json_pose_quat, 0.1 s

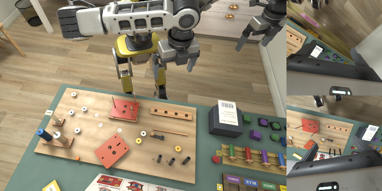R 403 12 300, 0 0 -100, 0 100 0, 110. L 331 377 272, 0 0 -100, 0 100 0, 110. Base. Camera 746 -176 742, -52 13 -84, 24 97 0
{"right": {"position": [0.403, 0.012, 0.300], "rotation": [0.000, 0.000, -1.000, -0.001], "gripper": 0.110}, "left": {"position": [0.331, 0.377, 0.272], "rotation": [0.001, 0.000, -1.000, 0.000], "gripper": 0.110}, "base": [0.000, 0.000, 0.000]}

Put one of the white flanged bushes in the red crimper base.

{"left": {"rotation": [0.000, 0.000, -1.000, 0.000]}, "base": [0.003, -0.001, -0.109]}
